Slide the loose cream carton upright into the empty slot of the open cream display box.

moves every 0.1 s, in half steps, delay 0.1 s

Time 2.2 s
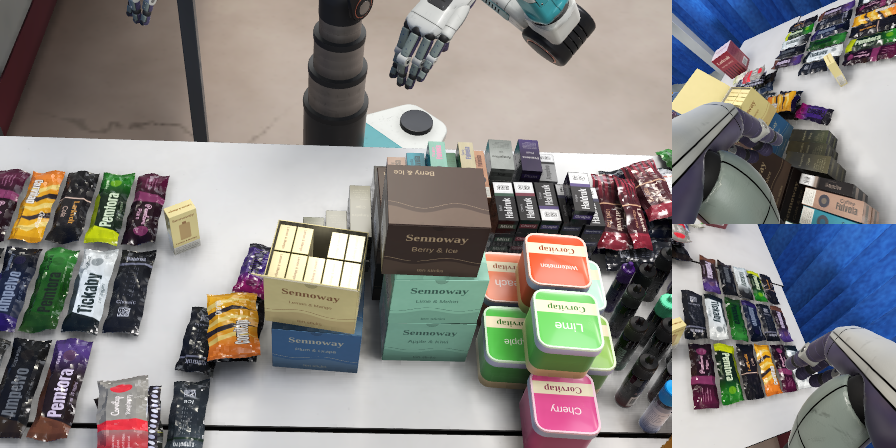C550 R440695530500600500429500429093t515490622i521603619m504605623r487605619l472601598e404658611 L541701508500600500571500571093t515510622i521397619m504395623r487394619l472398598e607714549

hold
L492500498t500496500i500503501m500504500r500504500l500502501
L477504491500502500500t500493500i500506502m500507500r500507500l500505503
L457508483500504500500t500490500i500509503m500510500r500510500l500507504
L436510475500504500500t500489500i500510503m500511500r500510500l500506503
L418512469500504500500t500489500i500511502m500511500r500511500l501507503
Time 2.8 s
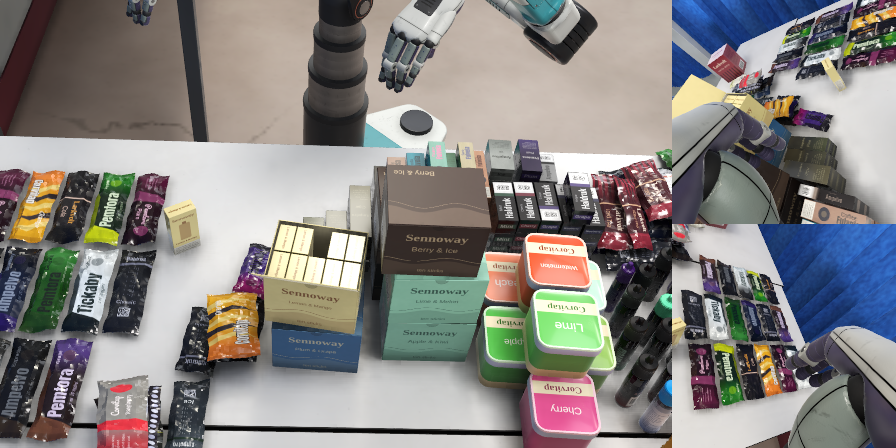C550 R440695530500600500429500429093t515490622i521603619m504605623r487605619l472601598e404658611 L534702505500600500572500569082t515501622i521404621m504404623r488404620l472404602e606711546

R500498502 L409514467500506502500t500496500i500502500m500501500r500506500
L407516467498506502500t500486500i500507501m500504500r500505500l500505502
L407516465498506502500t500501500i500503500r500501500l500501500
L405516464500506502500t500499500m500504500r500502500l500502501
L405516464500506502500t500499500i500504500
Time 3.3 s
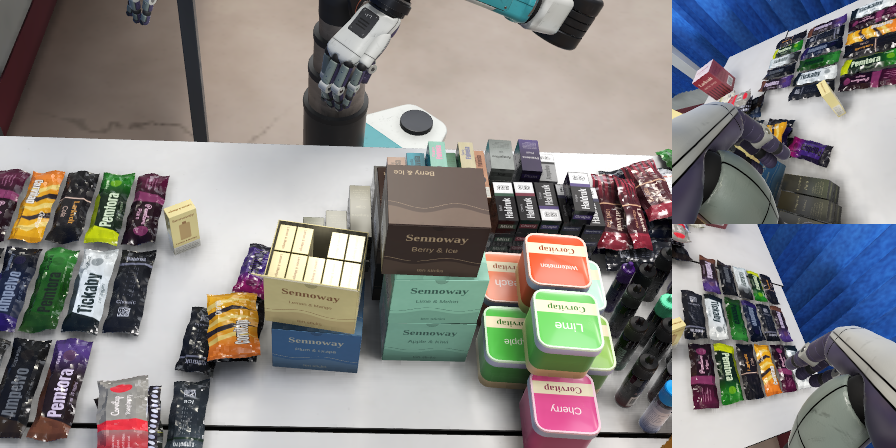C550 R440695530500600500429500429093t515490622i521603619m504605623r487605619l472601598e404658611 L509706496501600500576499565062t515490622i521414623m504412623r488412620l472411604e601693533

L405516464498506502500t501485498i500509500m500505499
L405514464498506502500t500500499i500499500m500501500l500499500
L405514464500506502500t500505500l500501500e425426456
L405516464499508504500
L405520464499508504500l500501500
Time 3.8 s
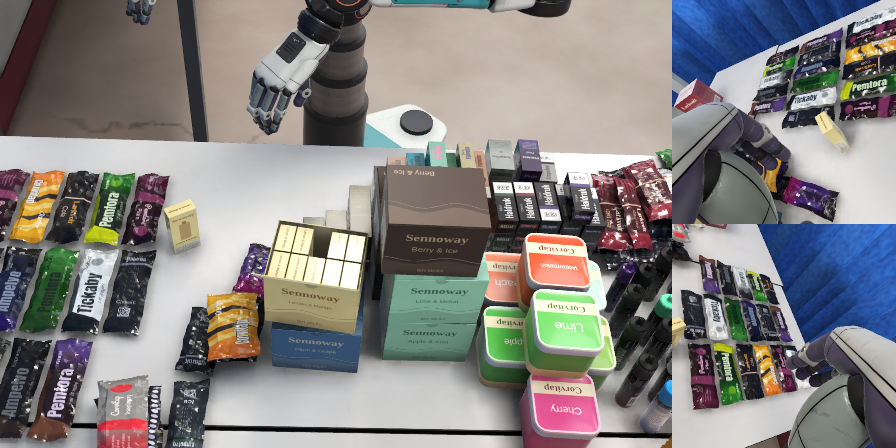C550 R440694530500600500429500429093t515490622i521603619m504605623r487605619l472601598e404658611 L483711486501600501580499561059t515489622i521415623m504415623r488413620l472413605e585670520

L407522465500506502500t500501500l500501500
L409532465500506502500l500501501
L415544468498506502500
L422558472498506502500
L430568474499508504500l500499500e411490486
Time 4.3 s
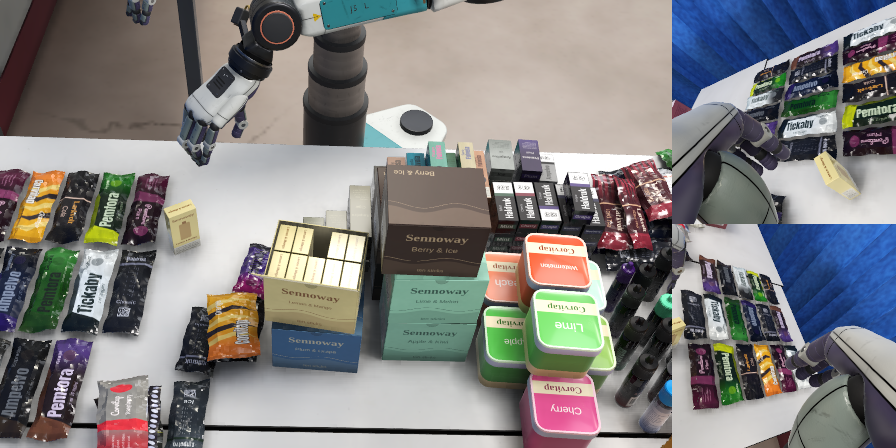C550 R440695530500600500429500429093t515490622i521603619m504605623r487605619l472601598e404658611 L459721477501600500583499555061t515491622i521414623m504414623r488413620l472414605e560659512

L441572478499508504500e418498490
L453570480498506502500
L468560487l500499500
L479540492500502502500
L488522498
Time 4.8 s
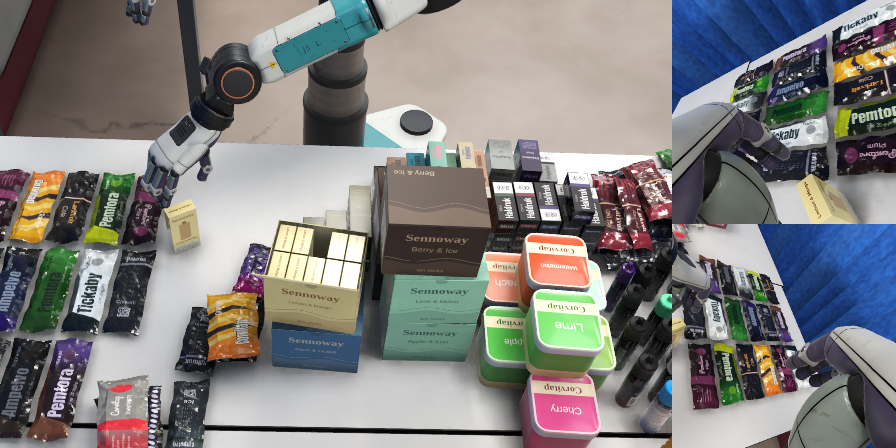C550 R439695530500600500429500429093t515490622i521603619m504605623r487605619l472601598e404658611 L446739472501600500586499551061t515491622i521414623m504414623r488413620l472413605e540661508

hold
hold
hold
hold
hold
hold
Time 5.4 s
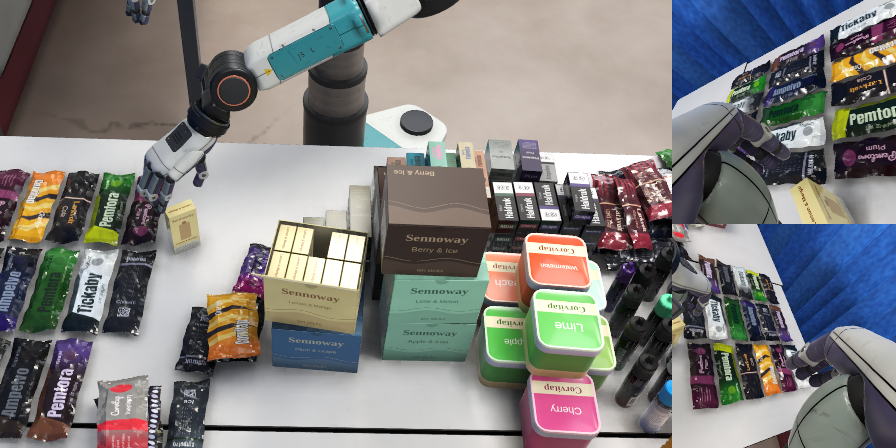C550 R439695530500600500429500429093t515490622i521603619m504605623r487605619l472601598e404658611 L444741472500600500587500550061t515491622i521414623m504414623r488413620l472413605e538662508

L506496499
hold
L500498500
L498500502
hold
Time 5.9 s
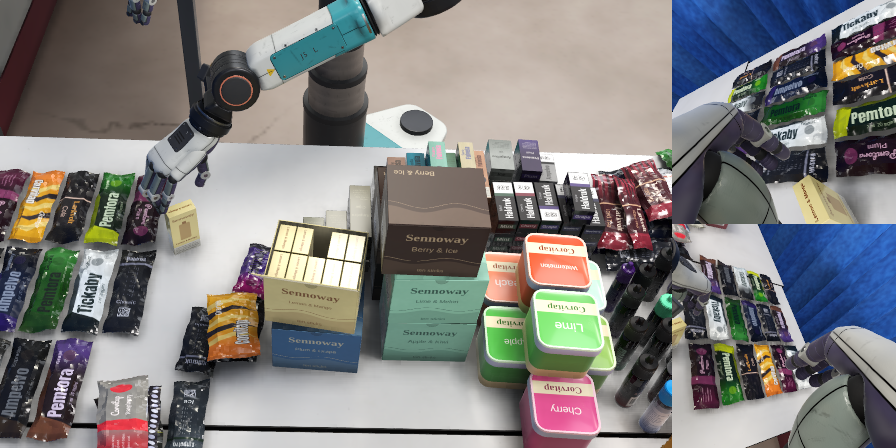C550 R440695530500600500429500429093t515490622i521603619m504605623r487605619l472601598e404658611 L445740471500600500586500550061t515491622i521414623m504414623r488413620l472413605e538662508

L502504500
L500522498500502500500
L498540498t500498500i500503500m500502500r500501500l500502501
L498540498500502500500t500497500m500501500r500503500
L500528500t500491499i500506500m500503499
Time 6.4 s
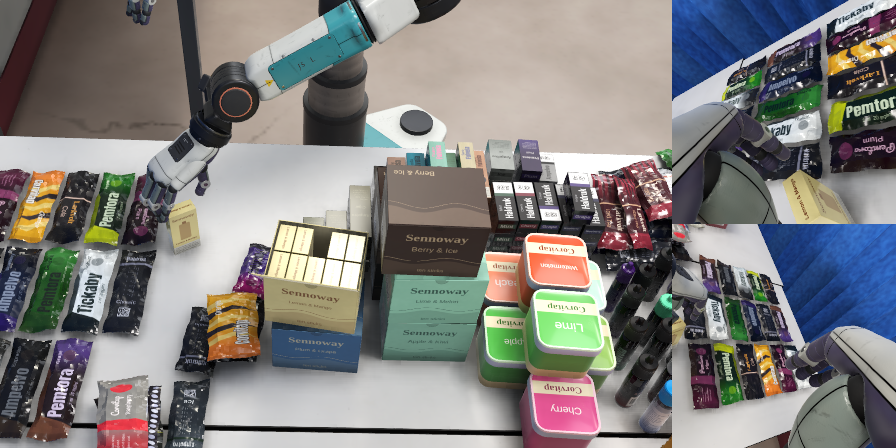C550 R439695530500600500429500429093t515490622i521603619m504605623r487605619l472601598e404658611 L445746471500600500587500549059t515490622i521416623m504415623r488414620l472414605e537665508

L502520502t500499500i500501500m500502500
L500514500t500497500i500502500
L500508500t500503500i500498500
Lt500502500
hold
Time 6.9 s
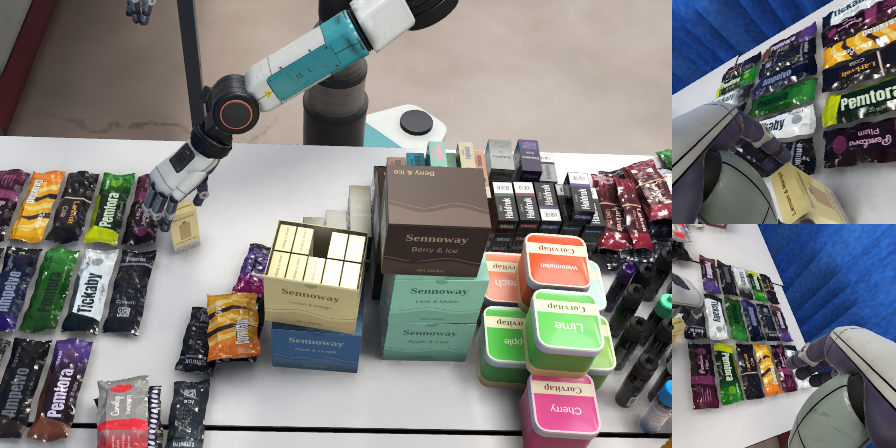C550 R439695530500600500429500429093t515490622i521603619m504605623r487605619l472601598e404658611 L445751471500600500587500549053t515486622i521418623m504417623r488416620l472415606e535667507

Lt500500501i500503500m500502500r500502500l500502500
Lt500496500i500506500m500505500r500505500l500505501
Lt500492500i500506500m500505500r500508500l500508502
Lt500496500i500506500m500505500r500505500
R502498500 L502498500i500502500m500505500r500505500l501505501
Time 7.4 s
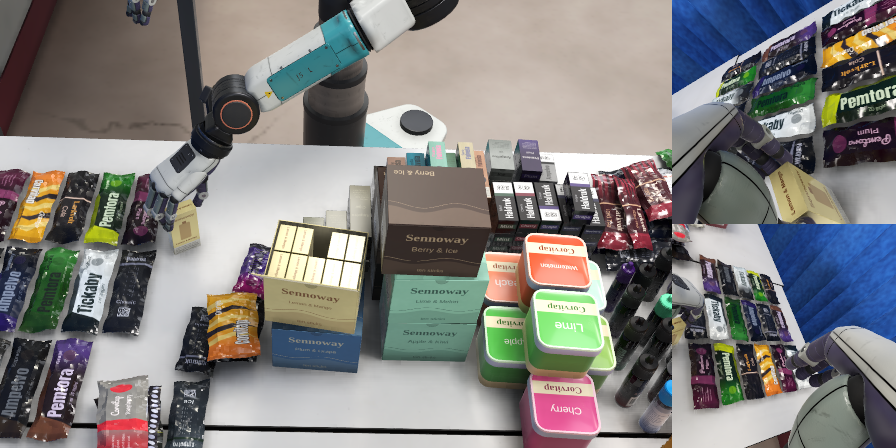C550 R440695530500600500429500429093t515490622i521603619m504605623r487605619l472601598e404658611 L445751471500600500587500549046t515483622i521422623m504422623r488422620l472421607e536667507

Lt500498499i500502500m500501500r500504500l501504500
R498500500 L498500500t501488497i500506499m500502499
Lt502480495i499510499m500504498l500501500
Li499510499
L500498500t501480496i499514499m500508499r500502500l500501500
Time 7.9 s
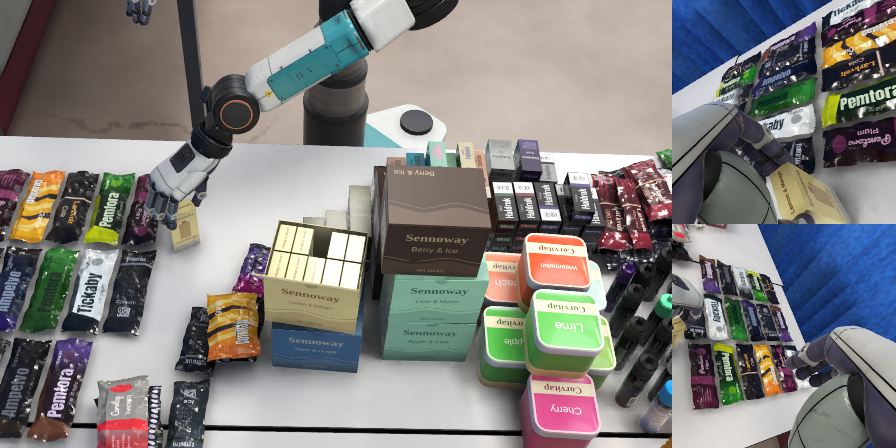C550 R439695530500600500429500429093t515490622i521603619m504605623r487605619l472601598e404658611 L445751471500600500587500549043t516481621i521423623m504423623r488427620l473426607e535667507

L502498500t501482496i500515498m500509499r500504500l500503500
hold
Li500514498
Lt501482496i500512499m500507499
Lt501483496
L500500502
Lt500485496i499511498m500506498
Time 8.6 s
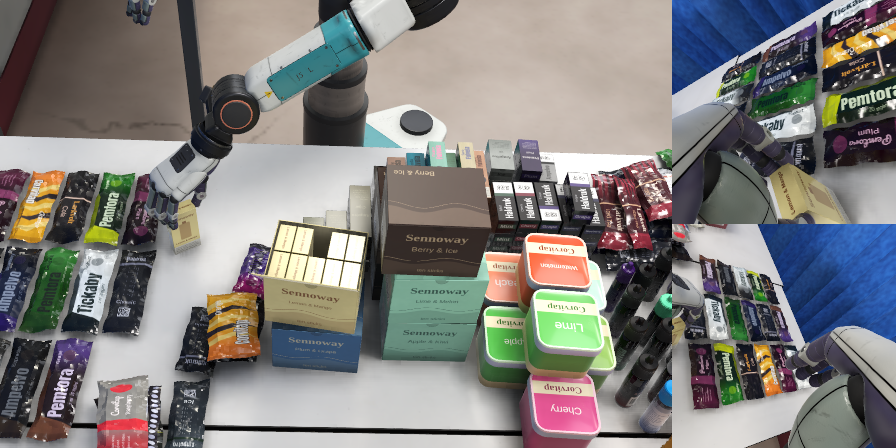C550 R440695530500600500429500429093t515490622i521603619m504605623r487605619l472601598e404658611 L445751471500600500587500549042t515482622i521424623m504424623r488431620l473429607e535667507

L500500502t500487497i499510498
Lt500488498i500508499m500505499
L500498502t501486497i500509499
Lt501481496i500511499m501506499
L500488500498498500500
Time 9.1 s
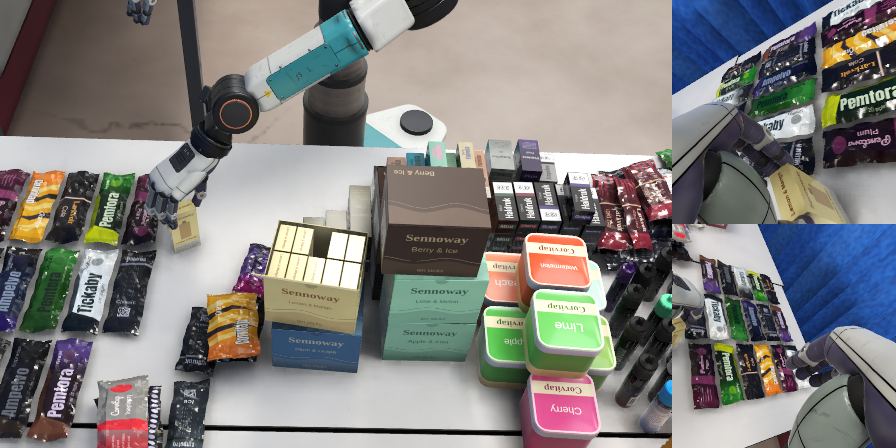C550 R440695530500600500429500429093t515490622i521603619m504605623r487605619l472601598e404658611 L444751471500600500587500549043t515483622i521425623m504424623r488431620l473429607e535667507

L502472498498494498500t502480495i500513498m500508498r500501500l500502500
L505446497498486498500t502481496
L507420495496480497500t501482496i499512498
L511400494497476495500
L514394493497474493500t501483497i500511499m500507499
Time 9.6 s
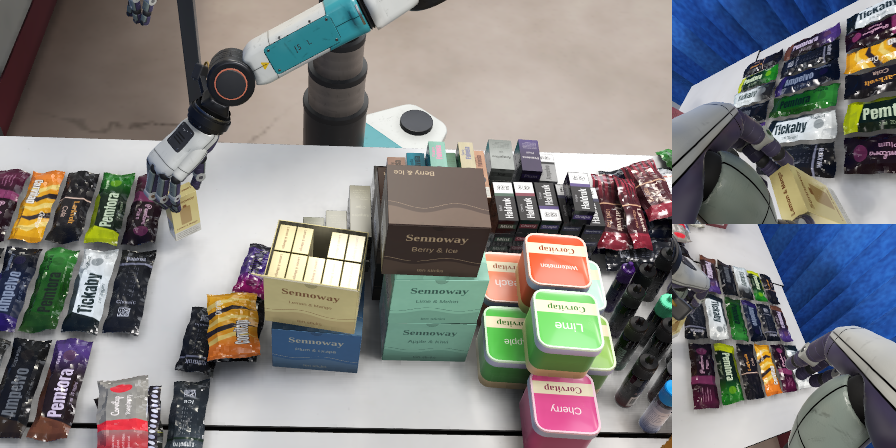C550 R440695530500600500429500429093t515490622i521603619m504605623r487605619l472601598e404658611 L446737470502600498581500559042t515482622i521425623m504424623r488432620l473430607e537660509

L514392491495472493500
L519392487495470493500
L526396481495470493500t501484497e508456520
L534402474495470495500t501485497i499509499m501506498
L546414464497472495500t501487498i499508499
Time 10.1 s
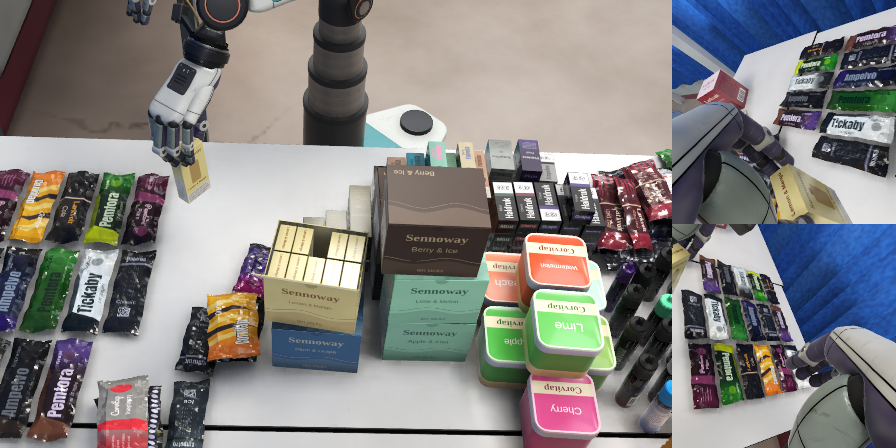C550 R440694530500600500429500429093t515490622i521603619m504605623r487605619l472601598e404658611 L452709466508600496561498579042t515483622i521425623m504425623r488432620l473430607e539645514

L560428455497474493500t501488498m500505499
L572446447495474493500t501489498i500507499
L579460441495474495500t501488498
L584472437495474495500
L586482436495472493500t501486497i500508499
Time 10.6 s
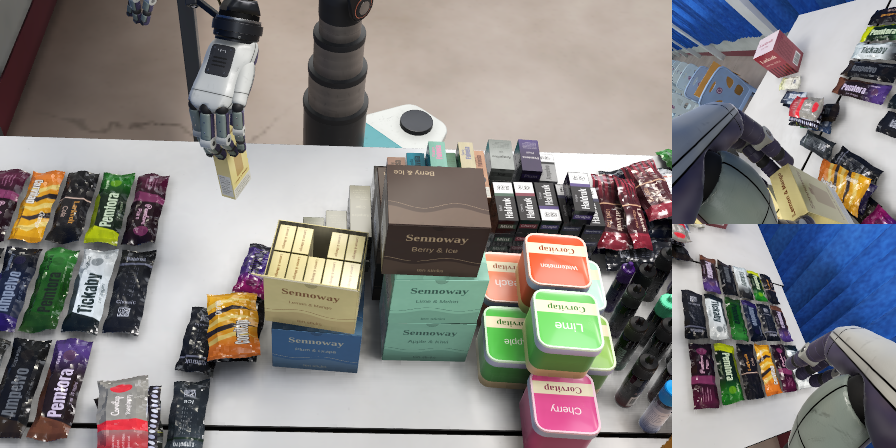C550 R440695530500600500429500429093t515490622i521603619m504605623r487605619l472601598e404658611 L470693452514599495539499592043t515483622i521425623m504425623r488432620l473430607e545640517

L584490436497472493500i500509499
L580498439497474495500t501485497
L570506447497480495500
L555508460497486495500
L540508471t501486497
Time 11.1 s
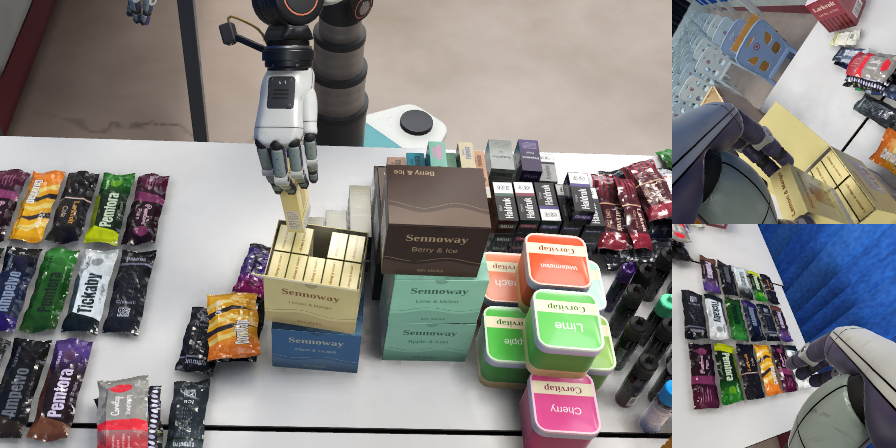C550 R440695530500600500429500429093t515490622i521603619m504605623r487605619l472601598e404658611 L492692435520598497517500598043t515483622i521425623m504424623r488432620l473430607e549642517

L529510479498498500500
L517508487
L507502495
hold
L500498502
hold
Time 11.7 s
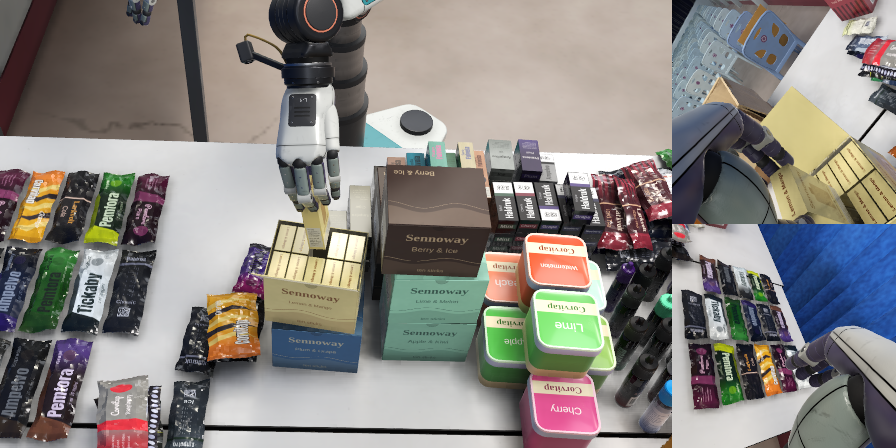C550 R440695530500600500429500429093t515490622i521603619m504605623r487605619l472601598e404658611 L497694431520598496515501599043t515483622i521425623m504424623r488432620l473430607e551644516

L499506504499500496500
L498514508500502492500
L498516508500502492500
L499516504
L497514504
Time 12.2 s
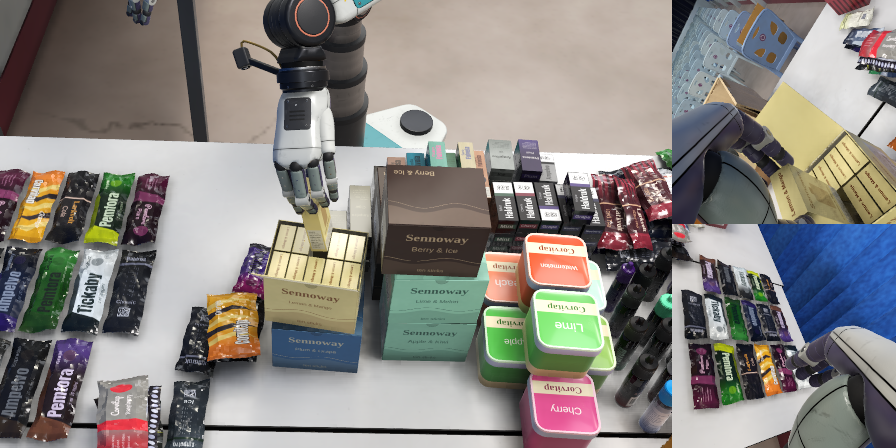C550 R440695530500600500429500429093t515490622i521603619m504605623r487605619l472601598e404658611 L497697432525597495516501599043t515483622i521425623m504424623r488432620l473430607e550644516

L497510504
L498508502
L500508500502500502500
L506510499502500511500
L516512499503500517500
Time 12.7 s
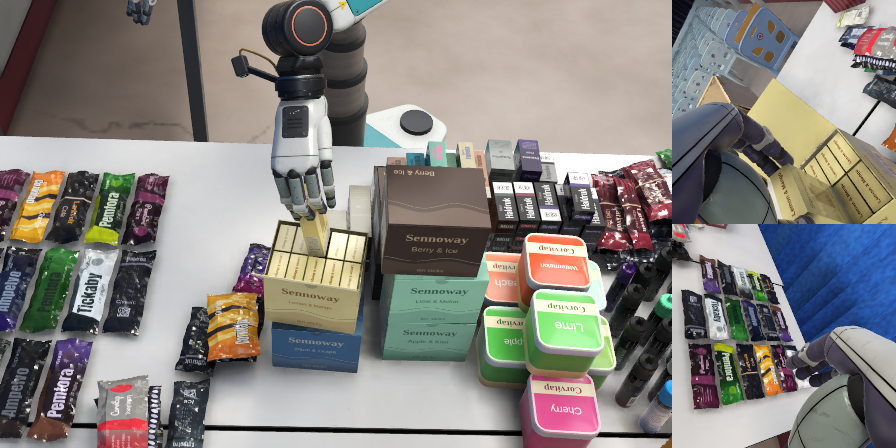C550 R440695530500600500429500429093t515490622i521603619m504605623r487605619l472601598e404658611 L496701432523597496516500599043t515483622i521425623m504424623r488432620l473430607e549645515

L523518498504500521500
L523524498504500521500
L519532498503500517500
L513538498502500511500
L506544499501500506500
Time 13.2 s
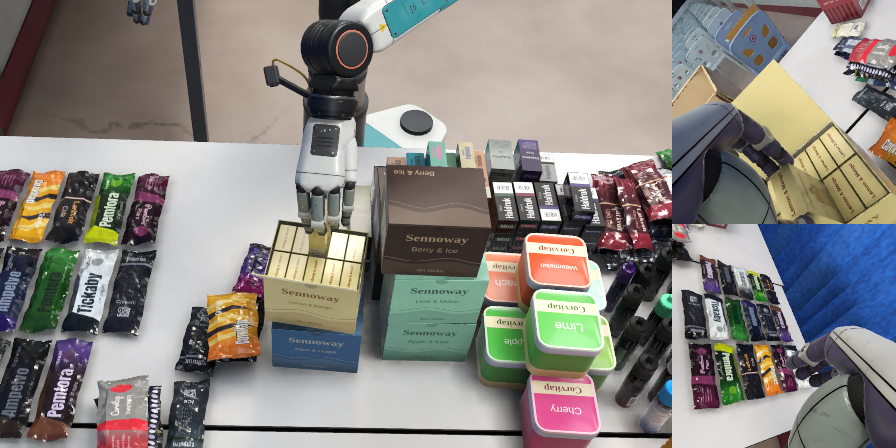C550 R440695530500600500429500429093t515490622i521603619m504605623r487605619l472601598e404658611 L501708432506600499516500599043t515483622i521425623m504424623r488432620l473430607e560651515

L502546500
L500542502
L500534502
L502524500m501506498
hold
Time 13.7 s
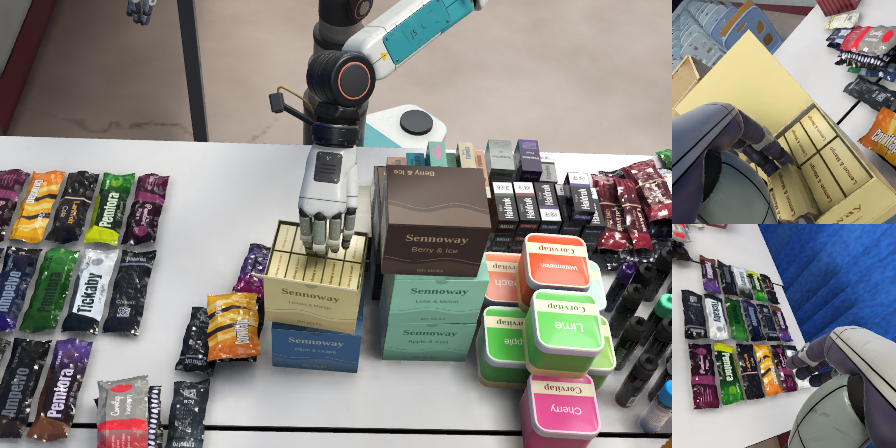C550 R440695530500600500429500429093t515490622i521603619m504605623r487605619l472601598e404658611 L501719432505600499516500599043t515483622i521425623m504424623r488432620l473430607e562655513

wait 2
Lt501484497
Lt501492499i500504500m500503500
Lt500501500i500499500m500499500
Lr500499500l500499500
Lt500501500
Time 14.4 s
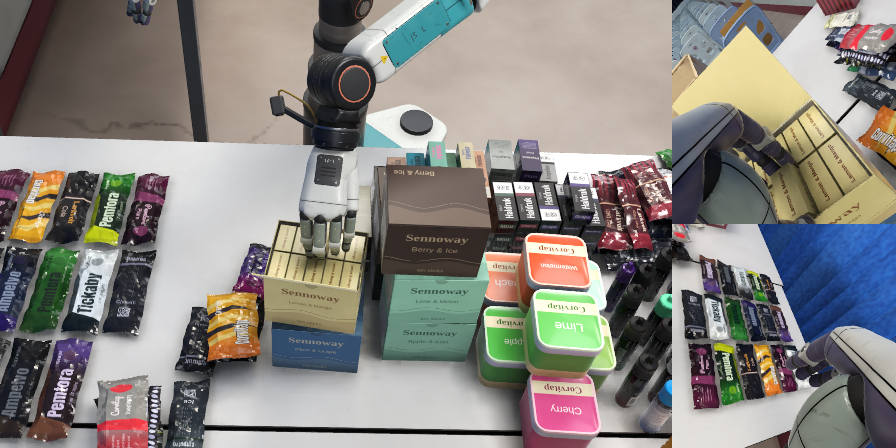C550 R440695530500600500429500429093t515490622i521603619m504605623r487605619l472601598e404658611 L501720432505600499516500599044t515483622i521424623m505424623r488432620l473430607e562655513

Lt500501500i500499500m500499500r500498500l500498500
Lt500501500m500498500r500498500l500497500
Lt500505500i500495500m500495500r500494500l500494500
Lt500504500r500491500l500493499
Lt500501500r500490500l500491499
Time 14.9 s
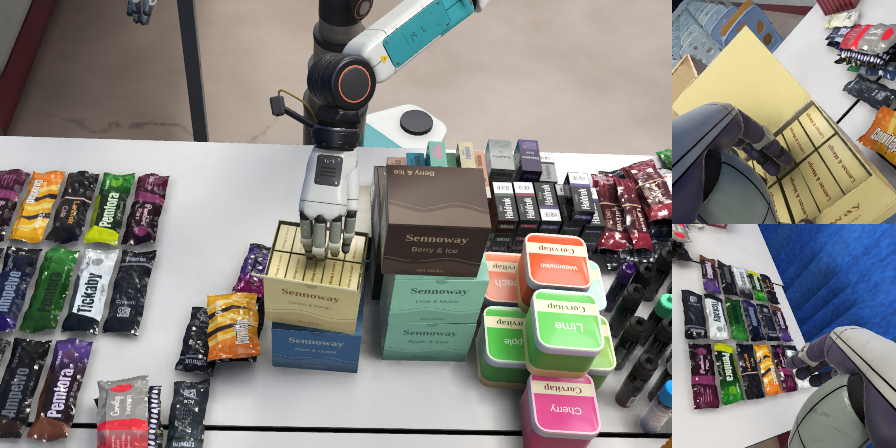C550 R440695530500600500429500429093t515490622i521603619m504605623r487605619l472601598e404658611 L501720432505600499516500599050t515487622i521422623m505421623r488428620l472426608e562655513

Li500498500r500492500l500492498
L500488502t500502500i500495500m500496500r500492500l500491498
L500472502t500506500i500492500m499492500r500491500l500492497
L500446508t500507500r500492500l500493498
L502422519
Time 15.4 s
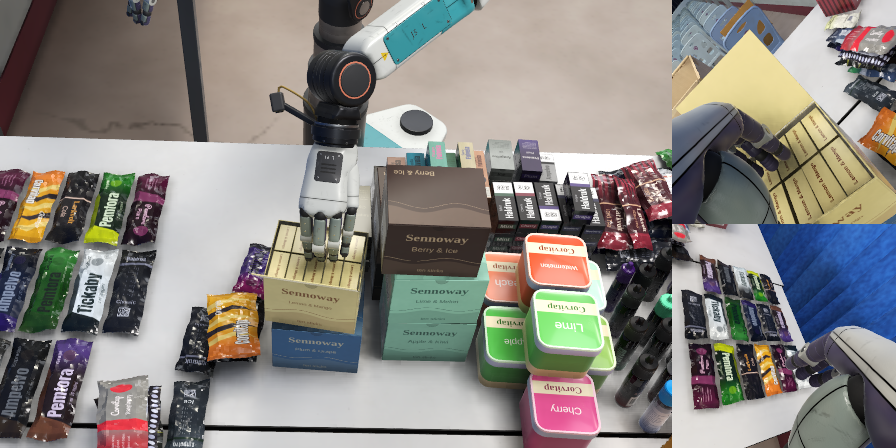C550 R440695530500600500429500429093t515490622i521603619m504605623r487605619l472601598e404658611 L501717432505600499516500599061t515491622i522414623m504414623r488414620l472413605e562654514

L507416536
L508422551e539484520
L509440549
L507460536
L504480521
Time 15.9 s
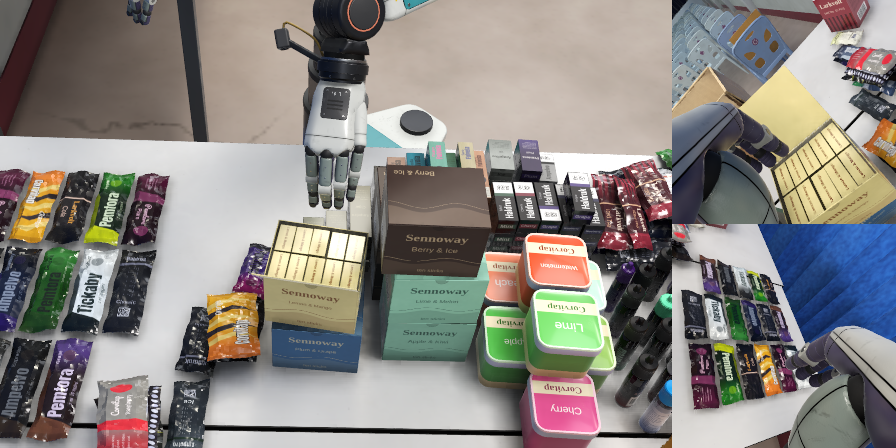C550 R440694530500600500429500429093t515490622i521603619m504605623r487605619l472601598e404658611 L503697441504600498516501599070t515495622i522410623m504410623r488409620l472409604e570649519

L500492508
hold
hold
hold
hold
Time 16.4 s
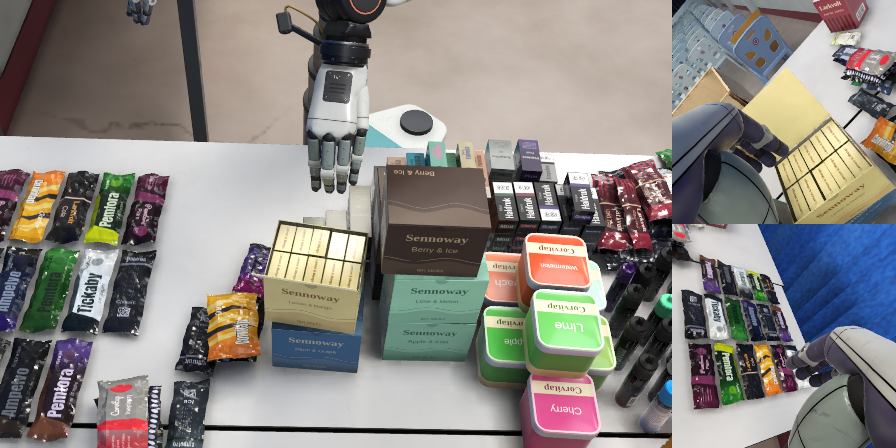C550 R440695530500600500429500429093t515490622i521603619m504605623r487605619l472601598e404658611 L503695444505600499516500599070t515495622i522410623m504410623r488409620l472409604e571649519

hold
hold
hold
hold
hold
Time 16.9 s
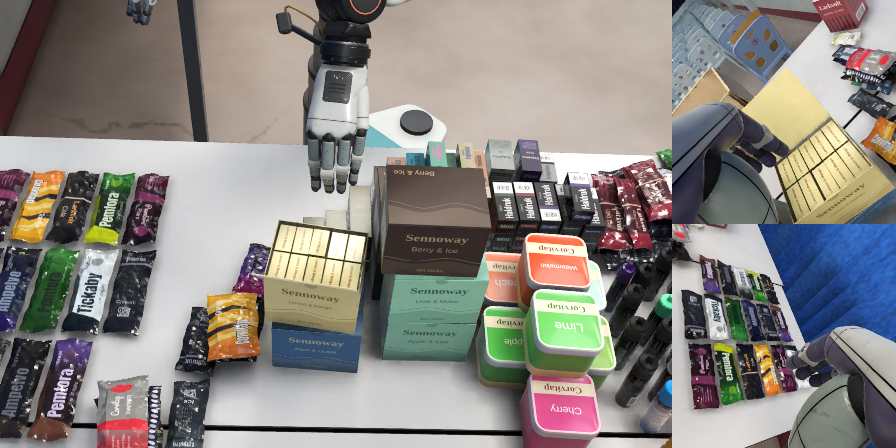C550 R440695530500600500429500429093t515490622i521603619m504605623r487605619l472601598e404658611 L503695444505600499516500599070t515495622i522410623m504410623r488409620l472409604e571649519

done
